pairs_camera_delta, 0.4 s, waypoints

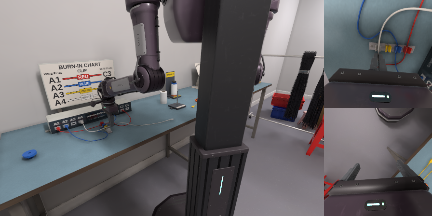R 514 -61 1054, 1 93 37, -97 -8 21, 110. L -284 91 900, 1 93 36, -65 -27 71, 3. Base. Camera 1230, -1 -93 -37

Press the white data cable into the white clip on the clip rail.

R: position x=-1 y=+0 z=+0 | L: position x=+1 y=+1 z=+0 grip=-3 | base forward=+0 left=+0 turn_left=-0.1
